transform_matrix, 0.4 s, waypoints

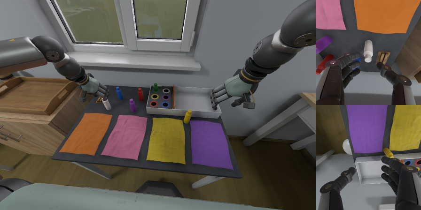R 467 -247 231, 17 0 -98, 1 100 0, 62, tips 0 -41 145, 23 39 146, 0 39 146, -23 39 146. L 564 380 137, 33 0 -94, 1 100 0, 39, tips 0 29 145, 23 -28 147, 0 -28 147, -23 -28 147. Base. Head 5 48. Camera 132 7 569, 66 6 -75, 9 -100 0
right matrix: -0.985 0.006 0.174 0.467 0.006 1.000 0.000 -0.247 -0.174 0.001 -0.985 0.231; gripper: 0.062; thumb: 0.000 -0.041 0.145; index: 0.023 0.039 0.146; middle: 0.000 0.039 0.146; ring: -0.023 0.039 0.146
left matrix: -0.943 0.007 0.333 0.564 0.007 1.000 -0.001 0.380 -0.333 0.002 -0.943 0.137; gripper: 0.039; thumb: 0.000 0.029 0.145; index: 0.023 -0.028 0.147; middle: 0.000 -0.028 0.147; ring: -0.023 -0.028 0.147
base: 0.000 0.000 0.000
head: 0.086 0.838

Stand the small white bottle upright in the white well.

right gripper: 0.063; index: 0.023 0.040 0.146; middle: 0.000 0.040 0.146; ring: -0.023 0.040 0.146
left matrix: -0.940 0.007 0.340 0.567 0.007 1.000 0.000 0.378 -0.340 0.002 -0.940 0.133; gripper: 0.040; thumb: 0.000 0.028 0.145; index: 0.023 -0.027 0.147; middle: 0.000 -0.026 0.147; ring: -0.023 -0.027 0.147
